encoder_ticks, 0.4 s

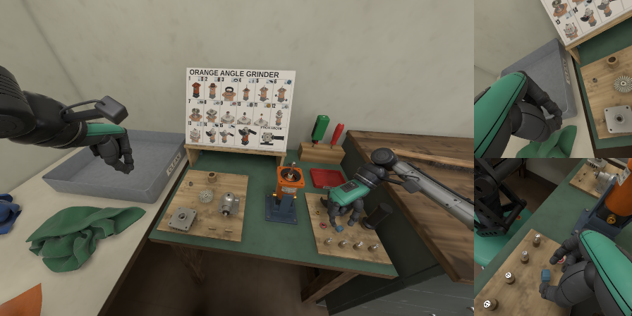R joints 43 58 -37 84 99 -99 -67, 408 -329 40, -36 -10 -93, 0 99 -11, 19, tips 15 23 124, 15 71 126, 6 43 74, -10 40 66, -21 39 60. L joints 78 81 -51 137 69 -87 61, 426 254 263, 1 0 -100, -99 -12 -1, 0, tips 14 -38 123, 19 -49 125, 7 -44 68, -10 -41 61, -22 -40 55. Torso joints 226. Base. Head 0 31. Camera 154 0 516, 77 0 -64, 0 -100 0
2538,2713,1622,3001,3179,927,1289,19,15,23,124,15,71,126,6,43,74,-10,40,66,-21,39,60,2937,2966,1467,3610,2833,1058,2737,0,14,-38,123,19,-49,125,7,-44,68,-10,-41,61,-22,-40,55,226,0,0,2048,2048,2406

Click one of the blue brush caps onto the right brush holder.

2656,2615,1514,2840,3180,779,1166,19,15,23,124,15,71,126,6,43,73,-10,40,66,-22,39,59,2937,2966,1468,3609,2834,1058,2736,0,14,-42,122,18,-51,125,7,-44,68,-10,-41,61,-21,-40,55,226,0,0,2048,2049,2406
